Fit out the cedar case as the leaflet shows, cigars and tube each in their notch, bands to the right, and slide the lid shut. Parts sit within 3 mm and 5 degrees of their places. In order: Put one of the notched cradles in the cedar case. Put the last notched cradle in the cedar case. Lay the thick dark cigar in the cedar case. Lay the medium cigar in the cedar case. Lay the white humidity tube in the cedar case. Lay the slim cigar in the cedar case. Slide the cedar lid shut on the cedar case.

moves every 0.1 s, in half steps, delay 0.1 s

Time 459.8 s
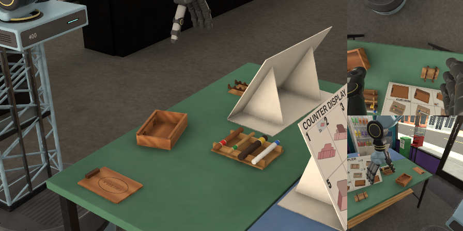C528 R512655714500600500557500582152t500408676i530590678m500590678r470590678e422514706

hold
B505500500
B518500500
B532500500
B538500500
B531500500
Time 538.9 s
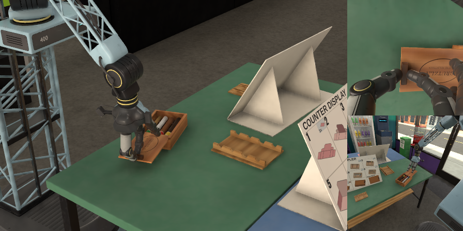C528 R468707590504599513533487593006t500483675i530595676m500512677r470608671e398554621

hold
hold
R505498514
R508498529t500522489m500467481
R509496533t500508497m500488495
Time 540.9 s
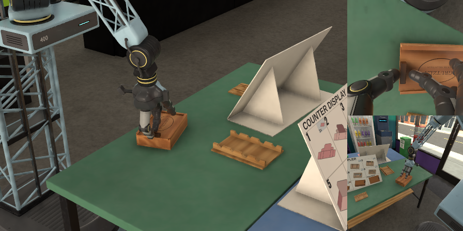C528 R480707624504599512534487593016t500478675i530595676m500517678r470608671e413544634

hold
hold
hold
R500488498
R498470496t500498501i500505497m500503500r500503498
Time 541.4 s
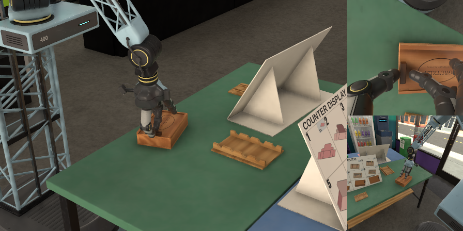C528 R481706625504599513534487593016t500478675i530595676m500517678r470608671e413543635

R498448496t500496501i500515492m500505500r500508494
R498432498t500497501i500517491r500511492
R500422500t500494501i500520487m500506501r500508494
R500416502t500497500i500515489m500503500r500506495
R500416500t500494500i500511491m500505500r500505496
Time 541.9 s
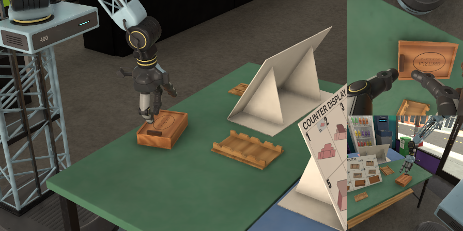C528 R480691625504599512533487593026t500474676i530615664m500523678r470616664e408535639

R500420500t500498500i500506495m500502500r500505496
R500438498t500495500m500505500
R500456498t500493500i500502499m500507500r500505495
R502478500t500491500m500509500r500504496
Rt500494500r500504496
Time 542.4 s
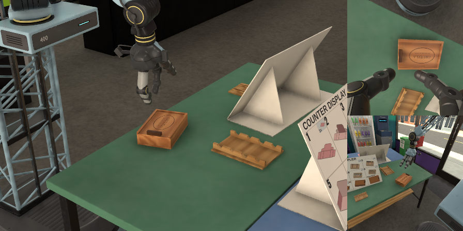C528 R480674625504599512533487593043t500465676i530625657m500532678r470620661e400525646

R500502500r500503497
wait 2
Rr500503497
Rr500503497
Rr500503497
Rr500503497
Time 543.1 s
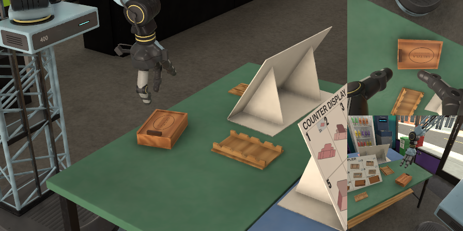C528 R480674625504599513533487593050t500462676i530625657m500535678r470617664e400525646

Rr500504496
hold
Rr500506495
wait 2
Rr500505496
Rr500505496
Rr500505496
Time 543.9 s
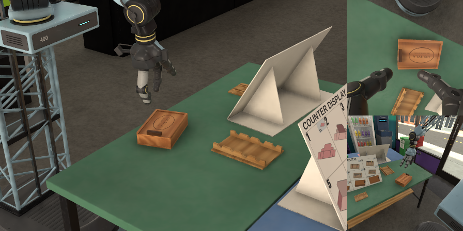C528 R480674625504599513533487593050t500462676i530625657m500535678r470619662e400525646

Rr500504496
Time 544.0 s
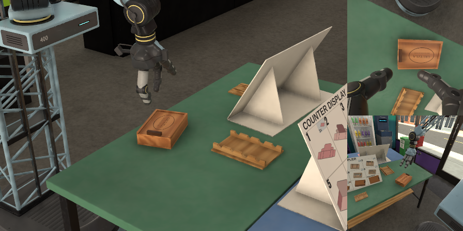C528 R480674625504599513533487593050t500462676i530625657m500535678r470621660e400525646

Rr500503497
done
